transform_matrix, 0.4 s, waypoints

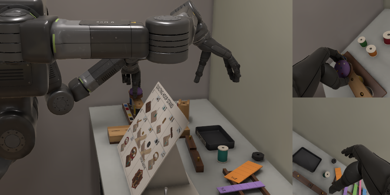R 571 2 267, 0 0 -100, 100 0 0, 96, tips 15 -12 123, 21 106 124, 4 106 125, -13 107 122, -28 104 102. L 389 389 103, 0 -1 -100, -23 -97 0, 44, tips 15 -18 124, 25 -77 125, 6 -77 125, -10 -40 59, -21 -40 54. Base. Camera 119 -1139 638, 19 92 -34, 98 -20 0
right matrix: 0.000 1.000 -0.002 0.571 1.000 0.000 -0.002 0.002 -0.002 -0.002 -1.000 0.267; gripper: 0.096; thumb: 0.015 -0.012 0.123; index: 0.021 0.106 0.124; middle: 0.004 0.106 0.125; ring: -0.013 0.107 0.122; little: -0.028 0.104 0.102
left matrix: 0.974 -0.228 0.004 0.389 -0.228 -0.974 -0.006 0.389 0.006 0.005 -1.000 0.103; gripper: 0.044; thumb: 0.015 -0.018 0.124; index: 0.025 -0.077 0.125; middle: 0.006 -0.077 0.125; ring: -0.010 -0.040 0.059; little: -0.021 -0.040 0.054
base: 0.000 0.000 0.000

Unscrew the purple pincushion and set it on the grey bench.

right matrix: 0.000 1.000 -0.001 0.570 1.000 0.000 -0.001 0.003 -0.001 -0.001 -1.000 0.267
left matrix: 0.985 0.174 -0.004 0.390 0.174 -0.985 0.003 0.387 -0.003 -0.004 -1.000 0.107; gripper: 0.030; thumb: 0.017 -0.038 0.120; index: 0.023 -0.065 0.123; middle: 0.006 -0.066 0.123; ring: -0.010 -0.041 0.057; little: -0.021 -0.041 0.052
